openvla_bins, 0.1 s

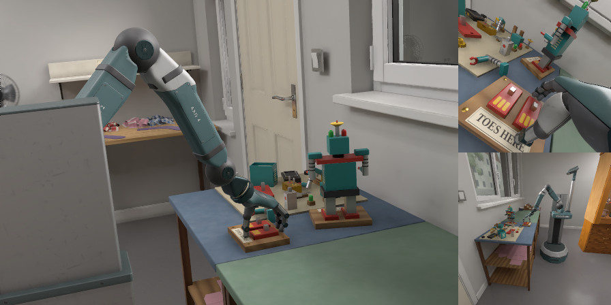R 93 208 1422, 5 91 40, 95 -17 27, 82, tips 15 -2 124, 24 94 125, 6 96 125. Base. Camera 557, -8 -97 -22

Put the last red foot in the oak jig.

127 121 127 128 128 128 207 128 132 129 128 126 128 127 126 128 128 128 128
